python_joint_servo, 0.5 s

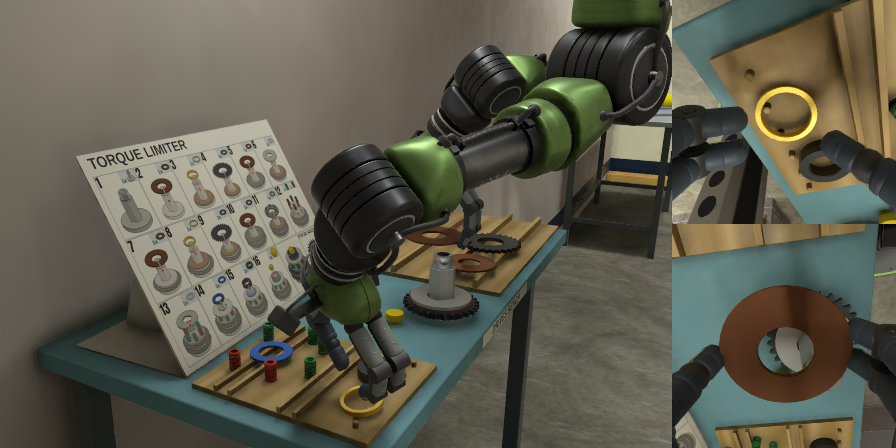R joints -65 2 91 -38 -79 -109, 322 134 114, 1 0 -100, -100 6 -1, 81, tips 0 -49 145, 12 49 146, -12 49 146. L joints 63 -2 83 40 -92 90, 282 467 41, -10 -17 -98, 88 -47 0, 44, tips 0 32 130, 12 -30 130, -12 -30 131. Torso joints 838. Base. Camera 14 1018 392, 46 -85 -28, -88 -47 0
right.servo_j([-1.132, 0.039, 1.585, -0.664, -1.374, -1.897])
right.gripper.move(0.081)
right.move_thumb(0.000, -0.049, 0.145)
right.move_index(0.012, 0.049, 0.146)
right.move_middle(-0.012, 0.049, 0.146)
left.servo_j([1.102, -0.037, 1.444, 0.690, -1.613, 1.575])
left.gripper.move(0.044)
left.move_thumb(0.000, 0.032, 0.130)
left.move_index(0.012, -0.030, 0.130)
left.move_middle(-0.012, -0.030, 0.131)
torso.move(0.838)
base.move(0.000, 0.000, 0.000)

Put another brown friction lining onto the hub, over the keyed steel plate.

right.servo_j([-1.225, 0.103, 1.497, -0.676, -1.414, -1.808])
right.gripper.move(0.066)
right.move_thumb(0.000, -0.037, 0.145)
right.move_index(0.012, 0.039, 0.146)
right.move_middle(-0.012, 0.040, 0.146)
left.servo_j([1.102, -0.038, 1.447, 0.690, -1.613, 1.576])
left.move_thumb(0.000, 0.031, 0.130)
left.move_index(0.012, -0.029, 0.130)
left.move_middle(-0.012, -0.031, 0.131)
